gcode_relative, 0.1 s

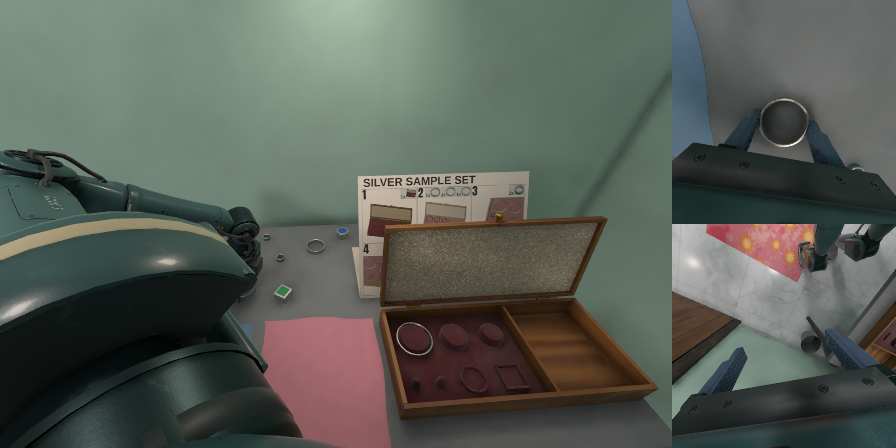R 276 -378 345, 0 0 -100, 0 100 0, 110. L 225 567 15, -12 16 -98, 80 60 0, 64. Base. Head 47 37. Camera 88 64 568, 54 59 -60, 74 -68 0

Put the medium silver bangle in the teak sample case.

T2 G91 G1 X0.4 Y-1.1 Z6.0 A0.0 B0.0 C0.0 S55.9
